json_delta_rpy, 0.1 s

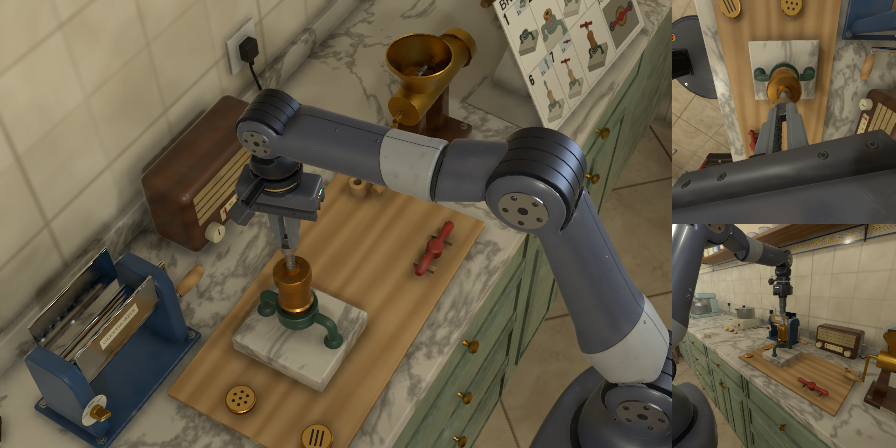R 582 94 274, 0 0 -100, 95 33 0, 9. Base. Camera 15 715 1296, 39 -51 -77, -83 -56 -5

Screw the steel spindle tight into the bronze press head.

{"arm": {"rotation": {"roll": 0.0, "pitch": 0.0, "yaw": -9.9}, "grip": 0.00}}
